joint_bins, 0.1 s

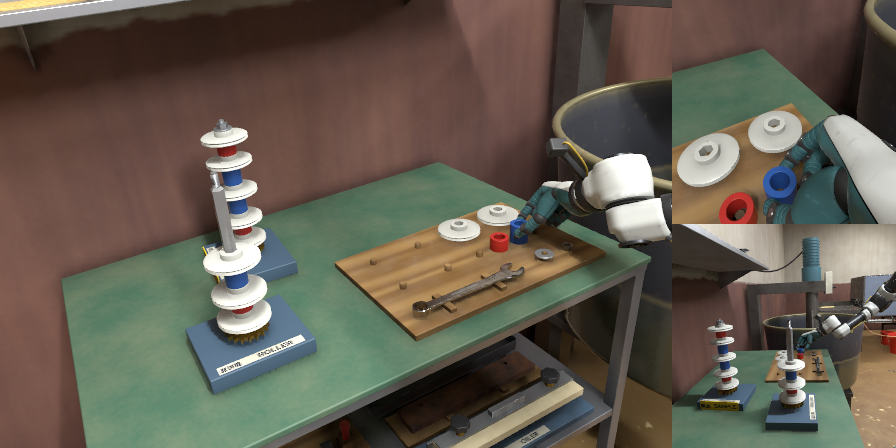R joints -18 41 82 -14 -31 129, 399 -563 42, 64 12 -76, 19 -98 0, 15, tips 15 26 124, 15 68 125, 7 44 67, -9 40 59, -21 39 54. Torso joints 412. Base. Camera 244 372 544, 44 -77 -46, -89 -45 -10

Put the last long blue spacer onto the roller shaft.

126 131 132 131 126 129 0 128 128 128 128 128 128 128 128 128 128 128 128 128 128 128 128 128 128 128
